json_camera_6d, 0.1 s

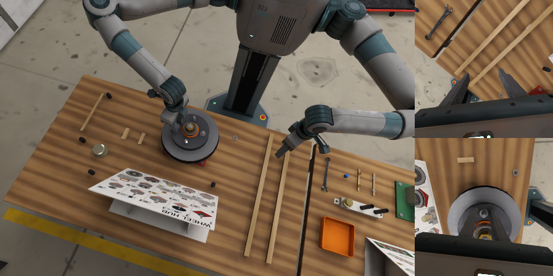R -128 -54 1001, -6 39 92, 46 -81 37, 33. L 316 44 946, -6 39 92, -80 53 -28, 80. Base. Camera 1044, 6 -39 -92
{"right": {"position": [-0.128, -0.054, 1.001], "rotation": [-0.885, -0.447, 0.134, 0.463, -0.805, 0.371], "gripper": 0.033}, "left": {"position": [0.316, 0.044, 0.946], "rotation": [0.592, 0.754, -0.283, -0.804, 0.526, -0.279], "gripper": 0.080}, "base": [0.000, 0.000, 0.000]}

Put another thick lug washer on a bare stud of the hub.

{"right": {"position": [-0.126, -0.065, 0.973], "rotation": [-0.885, -0.447, 0.133, 0.462, -0.805, 0.372], "gripper": 0.033}, "left": {"position": [0.316, 0.044, 0.946], "rotation": [0.592, 0.754, -0.284, -0.804, 0.526, -0.278], "gripper": 0.080}, "base": [0.000, 0.000, 0.000]}
